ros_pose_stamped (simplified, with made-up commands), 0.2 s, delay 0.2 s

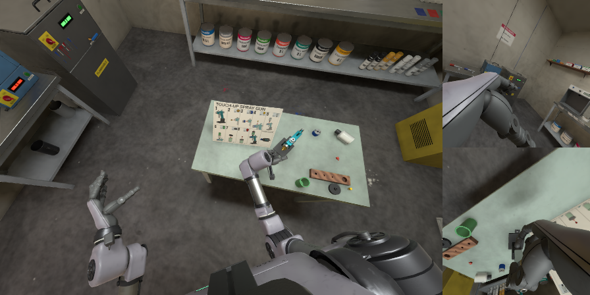R 331 -393 215, -6 -97 -23, 28 20 -94, 17, tips 15 24 108, 23 69 109, 5 44 74, -11 40 66, -27 38 59. L 383 286 451, 78 -52 -36, -61 -77 -22, 96, tips 15 12 123, 26 -105 124, 5 -106 125, -16 -106 122, -40 -102 103. Base. Head -18 69. Camera 213 -17 958, 34 -11 -93, -31 -95 0
right_pose: {position: {x: 0.3305, y: -0.3926, z: 0.2152}, orientation: {x: 0.132, y: 0.773, z: -0.618, w: 0.065}}
right_gripper: {position: 0.0173}
right_thumb: {thumb_x: 0.0154, thumb_y: 0.0240, thumb_z: 0.1084}
right_index: {index_x: 0.0229, index_y: 0.0689, index_z: 0.1095}
right_middle: {middle_x: 0.0050, middle_y: 0.0436, middle_z: 0.0740}
right_ring: {ring_x: -0.0113, ring_y: 0.0403, ring_z: 0.0660}
right_little: {little_x: -0.0270, little_y: 0.0376, little_z: 0.0594}
left_pose: {position: {x: 0.3832, y: 0.2860, z: 0.4515}, orientation: {x: 0.755, y: -0.328, z: 0.559, w: 0.099}}
left_gripper: {position: 0.0960}
left_thumb: {thumb_x: 0.0150, thumb_y: 0.0120, thumb_z: 0.1231}
left_index: {index_x: 0.0259, index_y: -0.1054, index_z: 0.1244}
left_middle: {middle_x: 0.0050, middle_y: -0.1062, middle_z: 0.1253}
left_ring: {ring_x: -0.0161, ring_y: -0.1063, ring_z: 0.1217}
left_little: {little_x: -0.0397, little_y: -0.1020, little_z: 0.1032}
base: {forward: 0.0000, left: 0.0000, turn_left: 0.000}
head: {pan: -0.313, tilt: 1.201}

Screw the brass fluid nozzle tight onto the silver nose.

right_pose: {position: {x: 0.3458, y: -0.3987, z: 0.2022}, orientation: {x: -0.175, y: 0.689, z: -0.698, w: -0.089}}
right_gripper: {position: 0.0176}
right_thumb: {thumb_x: 0.0151, thumb_y: 0.0236, thumb_z: 0.1084}
right_index: {index_x: 0.0226, index_y: 0.0689, index_z: 0.1095}
right_middle: {middle_x: 0.0050, middle_y: 0.0431, middle_z: 0.0739}
right_ring: {ring_x: -0.0115, ring_y: 0.0403, ring_z: 0.0653}
right_little: {little_x: -0.0272, little_y: 0.0379, little_z: 0.0592}
left_pose: {position: {x: 0.3833, y: 0.2862, z: 0.4513}, orientation: {x: 0.755, y: -0.328, z: 0.559, w: 0.100}}
base: {forward: 0.0001, left: -0.0001, turn_left: 0.000}
head: {pan: -0.311, tilt: 1.200}
